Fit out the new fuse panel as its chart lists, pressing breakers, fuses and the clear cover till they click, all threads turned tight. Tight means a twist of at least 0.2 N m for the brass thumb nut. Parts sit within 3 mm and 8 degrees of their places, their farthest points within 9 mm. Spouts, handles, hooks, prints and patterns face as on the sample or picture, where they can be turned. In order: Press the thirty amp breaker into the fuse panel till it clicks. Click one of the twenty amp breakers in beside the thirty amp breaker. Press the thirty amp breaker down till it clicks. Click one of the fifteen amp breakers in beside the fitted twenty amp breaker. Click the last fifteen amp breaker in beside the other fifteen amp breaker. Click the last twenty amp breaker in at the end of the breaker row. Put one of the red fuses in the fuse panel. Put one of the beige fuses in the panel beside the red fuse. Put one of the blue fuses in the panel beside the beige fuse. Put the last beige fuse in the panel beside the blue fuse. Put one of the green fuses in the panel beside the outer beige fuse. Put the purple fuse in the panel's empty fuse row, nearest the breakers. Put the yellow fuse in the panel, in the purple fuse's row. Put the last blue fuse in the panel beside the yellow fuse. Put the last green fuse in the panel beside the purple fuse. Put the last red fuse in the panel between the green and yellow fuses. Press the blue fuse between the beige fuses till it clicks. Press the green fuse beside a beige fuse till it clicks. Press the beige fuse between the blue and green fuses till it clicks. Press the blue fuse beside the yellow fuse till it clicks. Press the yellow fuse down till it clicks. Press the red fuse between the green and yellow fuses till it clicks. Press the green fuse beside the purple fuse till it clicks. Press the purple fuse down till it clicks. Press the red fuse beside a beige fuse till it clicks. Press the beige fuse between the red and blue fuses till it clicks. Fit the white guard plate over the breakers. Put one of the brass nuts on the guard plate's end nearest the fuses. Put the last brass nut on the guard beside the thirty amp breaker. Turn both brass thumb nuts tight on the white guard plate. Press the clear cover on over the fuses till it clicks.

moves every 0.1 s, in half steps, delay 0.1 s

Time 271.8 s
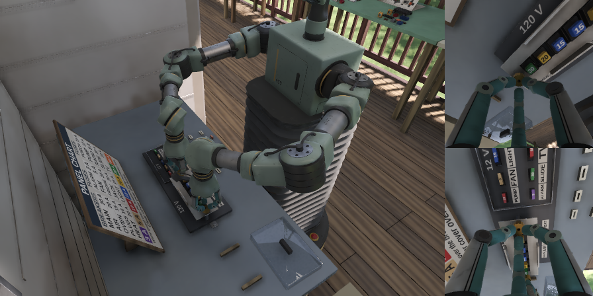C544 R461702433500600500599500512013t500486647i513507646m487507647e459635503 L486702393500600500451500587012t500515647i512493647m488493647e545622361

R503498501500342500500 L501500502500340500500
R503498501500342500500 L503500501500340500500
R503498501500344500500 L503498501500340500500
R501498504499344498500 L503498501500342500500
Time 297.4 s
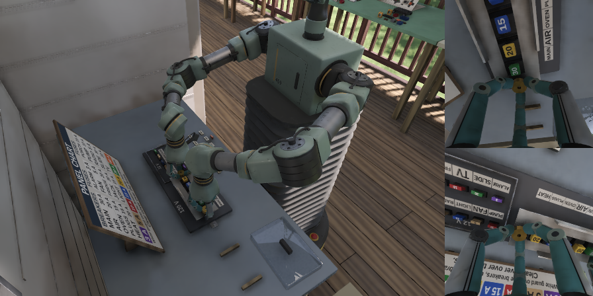C544 R461708433501600500532500405019t500483645i516507645m486511645e462648503 L485708393500600500566500576019t500518646i513489645m483494646e542618363

Lt499472482i474530473
hold
Lt499472482m540509472
hold
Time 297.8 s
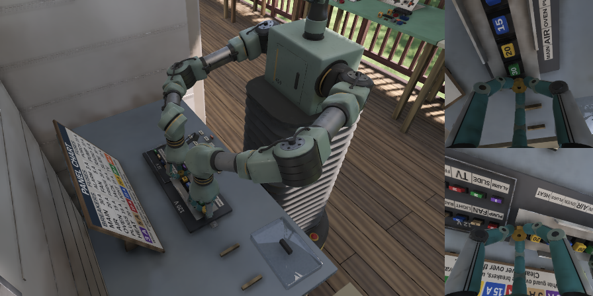C544 R461708433501600500530500405019t500483645i516507645m486511645e462648503 L486708393500600500567500574019t500518646i513490645m483493646e542618363

R503496501500490500500t500514493i479491489m517486489 L503494501498492501500t499485492i484517488m523507488
R503496501500470500500t500499500i499500500m501500500 L503494501498472501500t500501500i499500500m500501500
R503496501500460500500t500499500i501501500m499501500 L503494501500460500500t500501500i501499500m499500500
R503496503500462500500t500498500i502501500m498501500 L503496501500462500500t500502500i502499500m498499500
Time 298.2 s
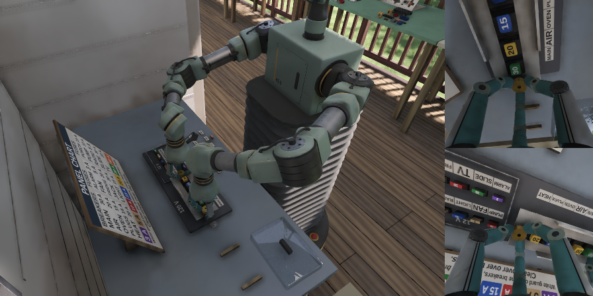C544 R461708432501600500538500408022t500481646i517508646m485511646e462647503 L485708393500600500561500580022t500520646i514489646m482493646e542618363

R501496504500472500500 L503496501500474500500t500502499i502499499m498499499
R501494502498482501500 L503496501500484500500
R501490502 L503490501
R501480502 L503480503500496500500
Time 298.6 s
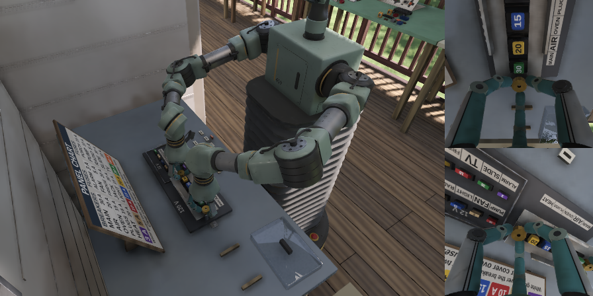C544 R461707432501600500552500415026t500479646i519509646m482512646e461646503 L486707393500600500548500588027t500522645i517488646m480492645e543619362

R501462502m501500499 L512470498500500500500
R501440502 L530466489500506500500i501500500
R501420508500498500500t500499500i501501500m499500500 L562468472500516500500t500501501i502500501m500498501
R498404516500494500500t500498501i501502500m497500501 L595478457500524500500i503500501m500497501
